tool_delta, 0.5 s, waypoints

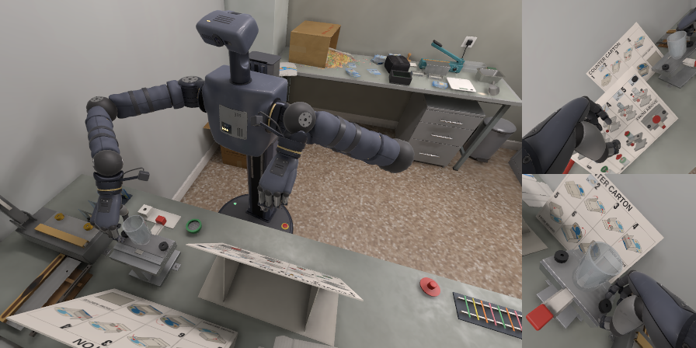R -418 658 391, 0 100 1, -6 1 -100, 18, tips 15 23 124, 18 69 125, 7 44 67, -10 40 59, -21 40 53. L 25 497 386, 0 100 0, 47 0 88, 18, tips 16 -24 124, 15 -70 125, 6 -44 74, -10 -40 66, -21 -39 60. Base. Camera 811, 0 72 70, 100 0 0

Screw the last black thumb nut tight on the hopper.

R499501498499501460501t500500500i498501500m500500507r500500506l500499505 L500500500t500500500i500500499m500500500r500500499l500500500 B500500500
